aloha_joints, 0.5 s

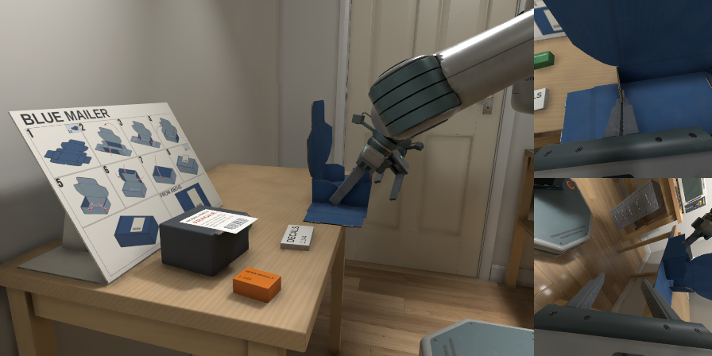R joints 51 72 -101 110 -35 21 -167, 418 -252 720, 17 79 -58, 57 40 71, 85. L joints 65 35 -100 127 -156 88 -82, 546 123 779, 57 0 -82, 0 -100 0, 2. Torso joints 686. Base. Camera 441 1036 1055, 30 -92 -24, -95 -31 0
[1.141, 0.612, -1.742, 2.225, -2.718, 1.543, -1.430, 0.02, 0.898, 1.253, -1.763, 1.920, -0.609, 0.372, -2.907, 0.67, 0.686, 0.000, 0.000, 0.000]

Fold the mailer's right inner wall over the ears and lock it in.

[1.123, 0.608, -1.756, 2.207, -2.743, 1.528, -1.426, 0.00, 0.925, 1.209, -1.665, 1.855, -0.740, 0.480, -2.729, 0.42, 0.685, 0.000, 0.000, 0.000]
